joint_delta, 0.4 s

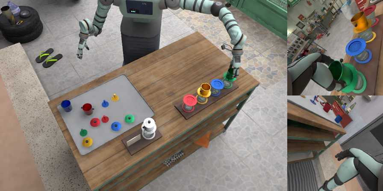R joints 14 22 21 137 64 -132 66, 425 -366 794, 0 0 -100, 94 -33 0, 81, tips 13 -10 103, 18 89 104, 3 90 105. L joints 57 94 -47 62 117 -58 10, 571 635 894, 0 1 -100, -98 -19 -1, 49, tips 13 -12 104, 17 -76 107, 3 -72 105. Torso joints 147. Base. Camera 1546 194 1961, -57 -6 -82, -12 99 0

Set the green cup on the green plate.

L500500500500501500500487t500499500i500500501m500501500 B500500500
